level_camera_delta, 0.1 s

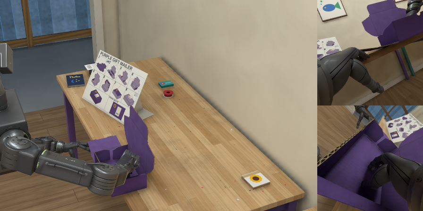R -148 1323 1636, 6 100 2, -29 0 96, 40, tips 13 13 105, 18 66 105, 3 66 105, -10 66 102, -23 68 92. L -362 1373 1874, 70 68 -23, -72 66 -23, 81, tips 13 13 102, 17 -88 105, 3 -92 104, -11 -92 101, -23 -88 86. Base. Camera 2118, 0 50 87, 100 0 0

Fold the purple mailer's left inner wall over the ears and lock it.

R499516499497500500508t500501500i502517500m500501500r500500500l500499500 L509449488500498500500t500499500i500497499m500500500r500501500l499498498 B500500500
